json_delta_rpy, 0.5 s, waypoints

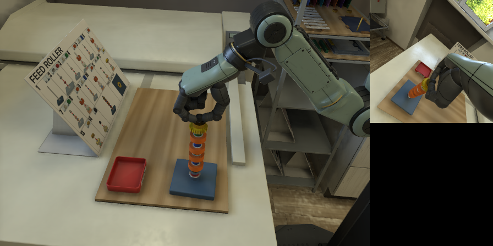R 581 -4 225, 0 0 -100, 100 -9 0, 0, tips 22 42 127, 24 69 131, 8 52 79, -14 49 71. Base. Camera 660 532 663, -7 -77 -64, -100 6 3

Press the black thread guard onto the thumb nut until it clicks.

{"arm": {"position": {"x": -0.4, "y": -0.5, "z": -5.1}, "thumb": {"thumb_x": 4.0, "thumb_y": 12.5, "thumb_z": -5.4}, "index": {"index_x": 2.6, "index_y": -14.7, "index_z": -7.9}, "middle": {"middle_x": 0.0, "middle_y": 1.1, "middle_z": -3.3}, "ring": {"ring_x": 0.0, "ring_y": 1.7, "ring_z": -3.6}}}
